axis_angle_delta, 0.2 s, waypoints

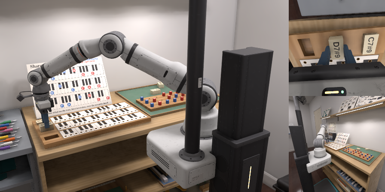R 494 542 53, -1 -1 -100, 100 3 -1, 33. Base. Camera -757 701 586, 83 -45 -33, -48 -88 -2

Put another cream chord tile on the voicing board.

position: 0.0 0.0 -1.3; rotation: 0.36 -0.07 -0.93 0.9; gripper: 0.0
base: 0.0 0.0 0.0
